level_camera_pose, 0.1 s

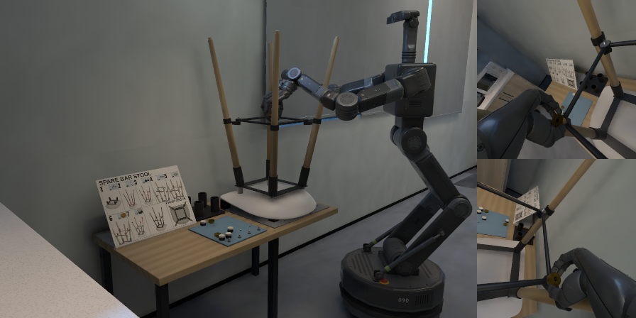R 180 220 2289, 1 100 3, -99 1 -17, 22, tips 15 30 124, 24 67 125, 6 68 125, -10 40 64, -21 39 58. L 170 218 1945, 1 100 -4, 96 0 27, 21, tips 17 -31 123, 23 -66 125, 6 -69 125, -10 -40 65, -21 -39 58. Base. Camera 1266, 0 21 98, 100 0 0
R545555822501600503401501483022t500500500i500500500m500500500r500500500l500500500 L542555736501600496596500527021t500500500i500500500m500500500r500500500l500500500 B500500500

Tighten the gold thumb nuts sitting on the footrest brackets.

R545555822501600503406500533007t502511497i499493498m500493498r500500497l501500497 L542555736501600497597498477005t500481493i499510497m500510497r500500497l501499497
